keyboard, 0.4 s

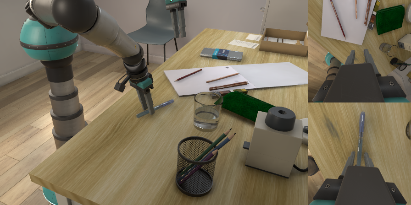R -18 484 796, 21 96 16, 64 -1 -77, 29. L 103 276 1014, 17 96 -23, 55 -29 -78, 30. Camera 504, 0 50 87, 100 -1 0

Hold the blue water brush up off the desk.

R> a1 f4 x29
